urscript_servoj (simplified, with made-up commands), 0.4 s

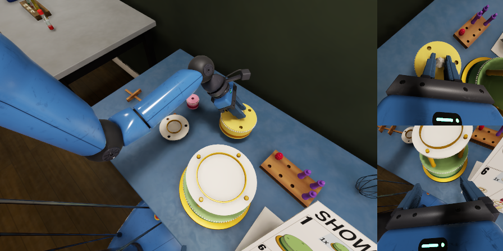R joints 2 -51 137 41 -63 113, 228 -90 190, 42 57 -71, 81 -59 0, 94. L joints 14 2 97 34 -74 124, 551 208 147, 51 -43 -75, -64 -76 0, 24. Torso joints 804. Base. Camera 224 -34 669, 23 46 -86, 88 -48 -2
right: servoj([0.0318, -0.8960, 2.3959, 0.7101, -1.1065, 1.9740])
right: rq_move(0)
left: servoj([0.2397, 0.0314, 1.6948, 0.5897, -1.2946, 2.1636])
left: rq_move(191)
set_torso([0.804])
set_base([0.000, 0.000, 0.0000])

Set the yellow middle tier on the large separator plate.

right: servoj([0.0343, -0.8969, 2.3959, 0.7113, -1.1071, 1.9710])
left: servoj([0.2032, -0.0154, 2.0138, 0.6204, -1.5859, 2.2222])
left: rq_move(255)
set_base([0.000, 0.000, 0.0001])
